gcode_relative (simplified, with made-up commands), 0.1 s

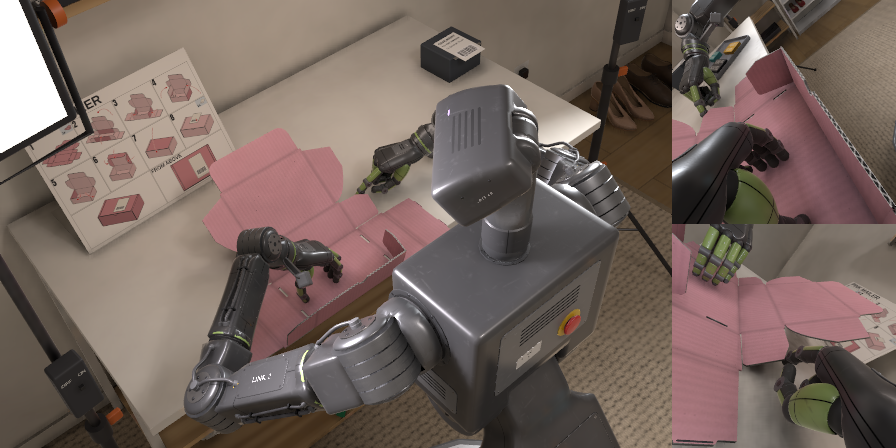R 562 -222 803, 13 36 -92, 36 85 38, 0, tips 33 78 95, 29 110 122, 5 40 64, -10 38 59, -22 38 54. L 430 56 817, 0 0 -100, -4 100 0, 61, tips 16 -9 124, 22 -85 125, 5 -85 125, -12 -88 122, -27 -87 110. Base. Camera -431 566 2017, 58 -38 -72, -62 -78 -9

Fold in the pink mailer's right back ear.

T1 G91 G1 X-14.6 Y1.6 Z5.4 A0.1 B0.1 C1.8 S0.0
T2 G91 G1 X0.0 Y0.0 Z0.0 A0.0 B0.0 C0.0 S63.9
